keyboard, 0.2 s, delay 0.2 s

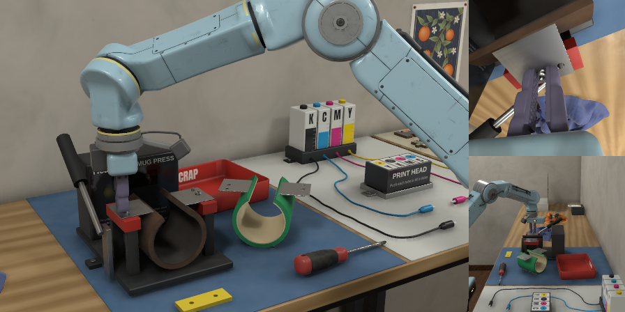R -170 371 910, 0 100 0, 31 0 -95, 10. Camera 497, 0 31 95, 100 0 0

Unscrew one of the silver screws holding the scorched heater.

> d1 w1 q23 x10
